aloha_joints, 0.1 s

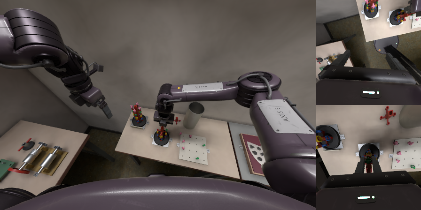R joints 87 19 -109 95 -70 -8 -2, 449 -39 155, 6 1 -100, -21 -98 -2, 21. L joints 152 49 -136 125 -75 33 124, 394 241 404, 0 0 -100, -50 -87 0, 110. Torso joints 853. Base. Camera 132 0 758, 62 -1 -78, -2 -100 0
[2.659, 0.858, -2.378, 2.176, -1.302, 0.578, 2.165, 1.00, 1.527, 0.324, -1.896, 1.659, -1.213, -0.132, -0.027, 0.19, 0.853, 0.000, 0.000, 0.000]

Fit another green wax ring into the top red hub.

[2.658, 0.857, -2.378, 2.175, -1.301, 0.578, 2.165, 1.00, 1.517, 0.320, -1.903, 1.650, -1.204, -0.141, -0.034, 0.19, 0.853, 0.000, 0.000, 0.000]
